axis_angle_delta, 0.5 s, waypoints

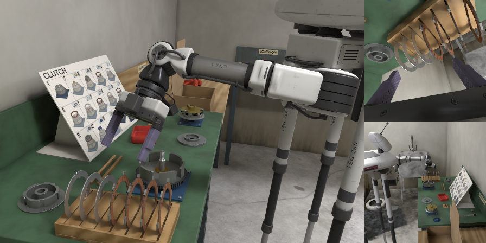R 828 114 132, 50 31 -81, -53 85 0, 99. Base. Camera 954 712 424, -38 -86 -35, -92 38 6

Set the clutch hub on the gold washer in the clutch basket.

position: 14.5 -8.2 -1.3; rotation: 0.06 -0.25 -0.97 7.4; gripper: 10.2
base: 0.0 0.0 0.0
